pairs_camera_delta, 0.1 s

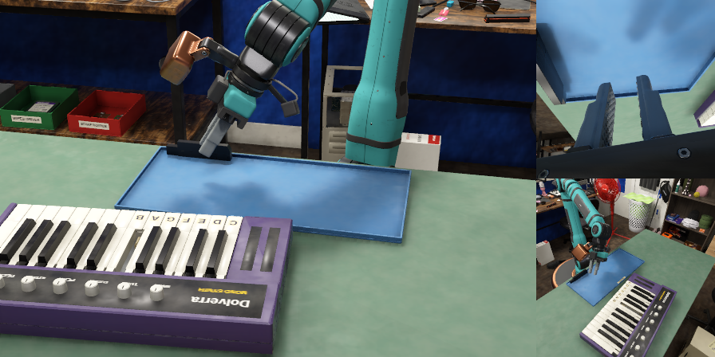R -102 -57 1327, -52 77 38, 4 46 -88, 21. Camera 660, -1 -88 -48

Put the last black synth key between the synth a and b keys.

position x=+12 y=-23 z=+50 rotation rx=+1.3 ry=+12.2 rz=+6.9
